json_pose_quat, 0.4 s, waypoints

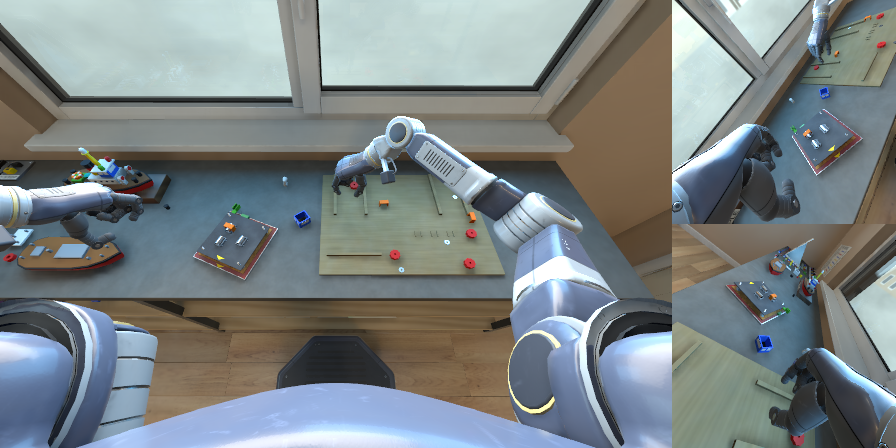R 552 -34 99, 1 2 -100, 14 99 2, 22, tips 14 21 124, 15 73 126, 6 43 74, -10 40 66, -22 39 59. L 344 420 232, 0 -1 -100, -88 48 0, 21, tips 17 -22 107, 17 -72 108, 6 -43 74, -10 -40 66, -21 -39 60. Base. Head 0 57. Camera 103 1 631, 54 0 -84, 0 -100 0
{"right": {"position": [0.552, -0.034, 0.099], "rotation": [0.004, 0.072, 0.997, 0.011], "gripper": 0.022, "thumb": [0.014, 0.021, 0.124], "index": [0.015, 0.073, 0.126], "middle": [0.006, 0.043, 0.074], "ring": [-0.010, 0.040, 0.066], "little": [-0.022, 0.039, 0.059]}, "left": {"position": [0.344, 0.420, 0.232], "rotation": [0.002, 0.508, -0.861, 0.003], "gripper": 0.021, "thumb": [0.017, -0.022, 0.107], "index": [0.017, -0.072, 0.108], "middle": [0.006, -0.043, 0.074], "ring": [-0.010, -0.040, 0.066], "little": [-0.021, -0.039, 0.060]}, "base": [0.000, 0.000, 0.000], "head": [0.000, 1.000]}

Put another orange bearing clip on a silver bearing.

{"right": {"position": [0.574, -0.141, 0.091], "rotation": [0.001, -0.028, 1.000, 0.009], "thumb": [0.015, 0.022, 0.124], "index": [0.015, 0.072, 0.126], "middle": [0.006, 0.044, 0.073], "ring": [-0.010, 0.040, 0.065], "little": [-0.021, 0.039, 0.059]}, "left": {"middle": [0.006, -0.043, 0.075], "ring": [-0.010, -0.041, 0.067], "little": [-0.021, -0.038, 0.059]}}
